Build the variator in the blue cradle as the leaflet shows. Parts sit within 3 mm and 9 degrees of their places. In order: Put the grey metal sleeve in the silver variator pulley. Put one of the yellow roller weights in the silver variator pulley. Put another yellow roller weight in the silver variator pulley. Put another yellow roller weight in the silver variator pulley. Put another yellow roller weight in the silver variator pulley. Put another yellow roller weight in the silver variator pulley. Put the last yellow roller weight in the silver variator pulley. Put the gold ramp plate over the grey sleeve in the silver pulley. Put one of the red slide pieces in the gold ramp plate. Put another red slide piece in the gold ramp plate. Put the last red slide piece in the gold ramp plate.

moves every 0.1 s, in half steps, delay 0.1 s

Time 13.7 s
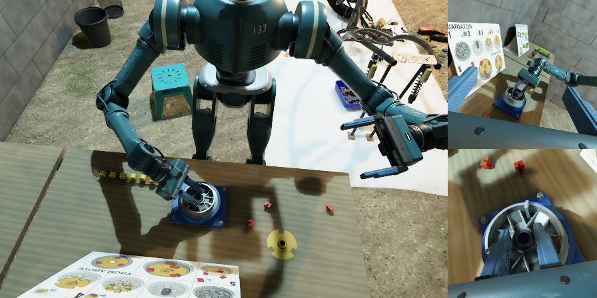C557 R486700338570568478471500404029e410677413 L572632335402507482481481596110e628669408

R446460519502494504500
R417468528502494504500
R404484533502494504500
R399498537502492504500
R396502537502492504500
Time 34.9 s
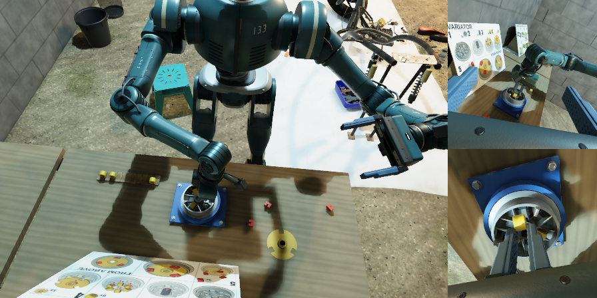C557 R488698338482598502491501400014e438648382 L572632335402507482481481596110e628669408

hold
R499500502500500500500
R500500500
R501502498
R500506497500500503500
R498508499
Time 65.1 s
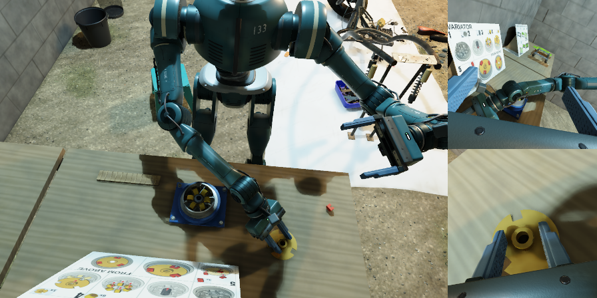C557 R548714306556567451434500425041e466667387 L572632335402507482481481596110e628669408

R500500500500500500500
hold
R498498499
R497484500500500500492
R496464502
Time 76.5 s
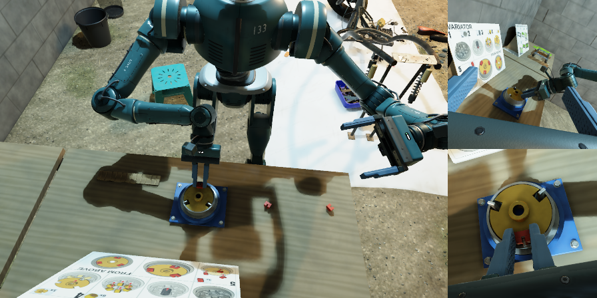C557 R485699346493578438400499510019e416664398 L572632335402507482481481596110e628669408

hold
hold
hold
R500500500500500500515 L500500500500500500460
R500500500500500500513 L500500500500500500460
L500500500500500500460
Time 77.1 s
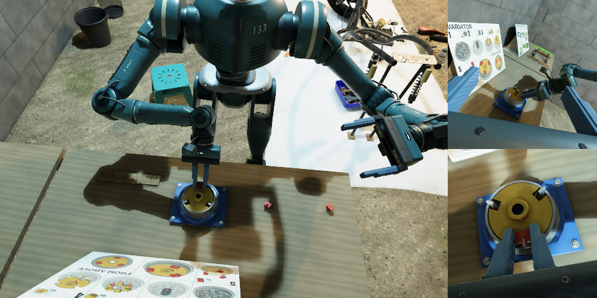C557 R485699346493578438400499510029e416664399 L572632335402507482481481596098e628669408

L500500500500500500460
L500500500500500500460
L500500500500500500460
L500500500500500500461
hold
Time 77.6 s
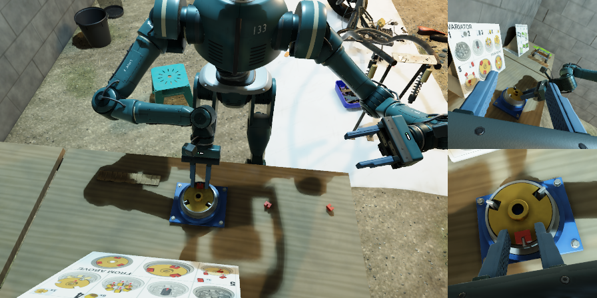C557 R485699346493578438400499510032e416664399 L572632335402507482481481596053e628669408

hold
hold
hold
hold
R500490500 L500514497500498497500
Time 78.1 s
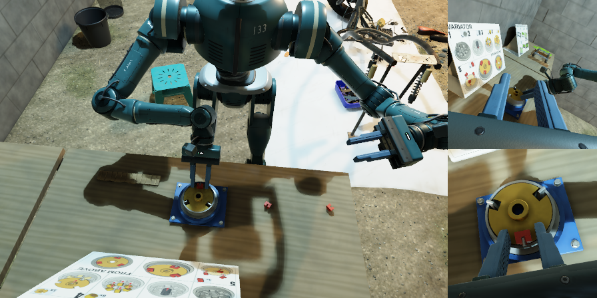C557 R485699346493578438400499510032e416664399 L572632335402507482481481596032e628669408

R500476500 L498536493499496489500
R493454502498496499500 L498566487500492482500
R482430505497490500500 L502596483501488472500
R461424514496486502500 L506614484502486467500
R438434523494484500500 L513618488502486464500
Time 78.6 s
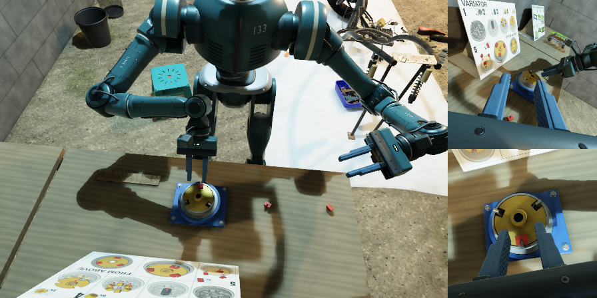C557 R480685347497577436400499503032e410658400 L573652332407526474469486594032e631671413

R418452527496484499500 L521618492503486463500
R410472530496486499500 L525614495505486464500
R406488532496486499500e413460615 L530612499506486466500
R404494531496486499500e421454630 L534610506508484467500
R404500531496486499500e433446641 L540604511509484465500
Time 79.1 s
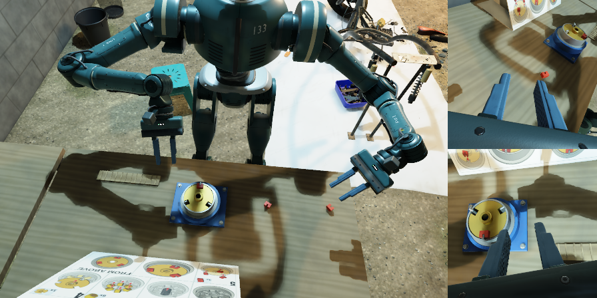C557 R456678355507574433401500489032e386647428 L580684331425555464454495588032e635670423

R409504532494484500500 L544598517511486467500
R425508525493484499500 L541582517511488472500
R450516518494486498500 L531560516507490480500
R472518508498492499500 L519536511503494487500
R490510502500496500500 L507514504502498494500
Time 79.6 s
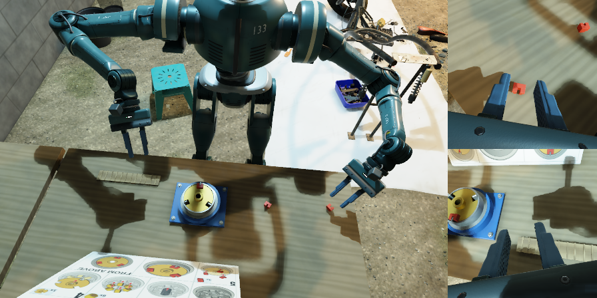C557 R439681361517571432403500477032e379636455 L589703335443573462445500583032e639667429

L501502498
hold
hold
hold
L493508496
L485518492
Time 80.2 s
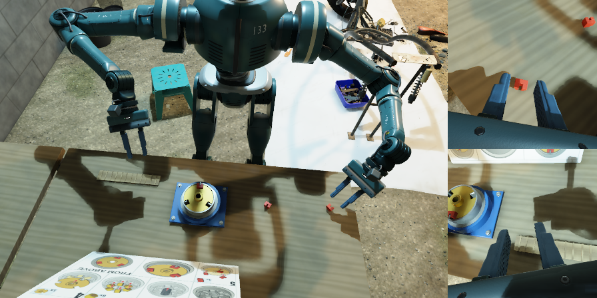C557 R439681361517571432403500476032e379636455 L589704335444574462445500583032e638667428

L484528494
L488530495
L493530496e486522498
L497526497
L500516500
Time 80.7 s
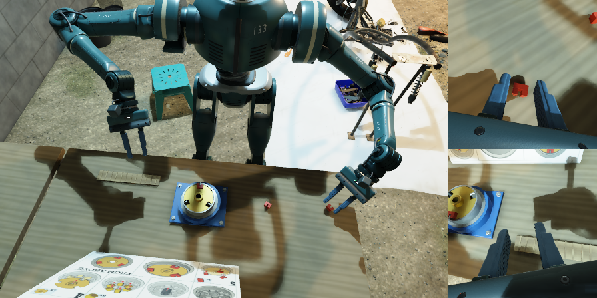C557 R439681361517571432403500476032e379636455 L586712334444574463445500583032e635672427

hold
hold
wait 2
L500500500501500498481
hold
L500500500
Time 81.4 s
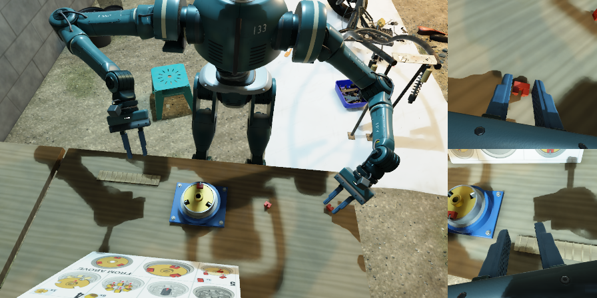C557 R439682361517571432403500476032e379636455 L586712334444574463445500583020e635673427

hold
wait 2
L500492500500502500500
L499476502500506500500
L489452501500514500500
L473430500500524500500
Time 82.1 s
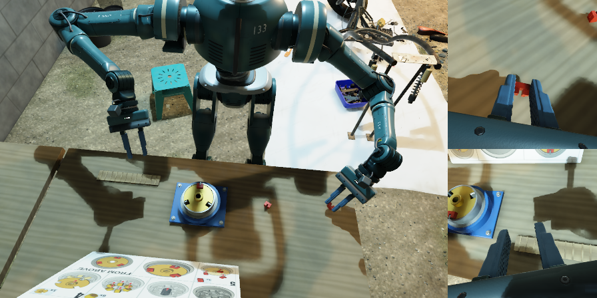C557 R439681361517571432403500476032e379636455 L585707334442574466449500586020e636671425

L450422499500532500500
L426432499500534500500
L408450499502532501500
L398468498502532501500
L391482497500532500500
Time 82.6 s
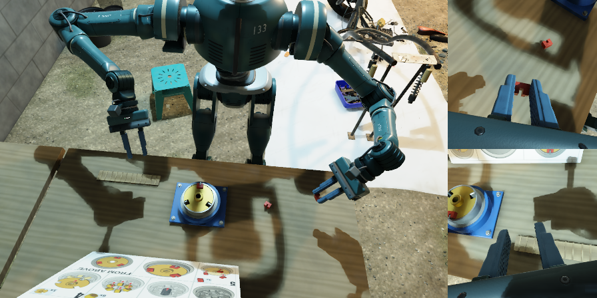C557 R439681361517571432403500476032e379636455 L564691334435574485477499597020e628671409

L391492497500532500500
L391498497499532502500
L391500497499532502500
L394500497500532500500
L394500497500532500500e412500442
